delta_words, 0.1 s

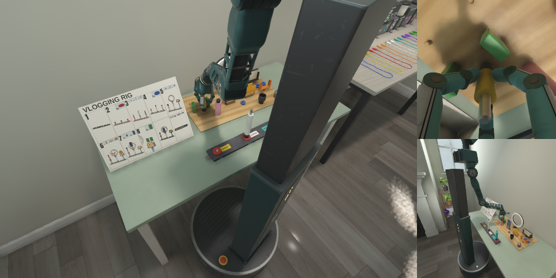R -24 786 928, 0 100 1, 77 0 -64, 19, tips 0 -19 151, 15 9 151, -16 9 151. Base. Camera 846, 0 76 65, 100 0 0

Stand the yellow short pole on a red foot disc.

R left 1 up 19 near 1 tipaway 0 close 15t500517492i480488488m521488487 B500500500
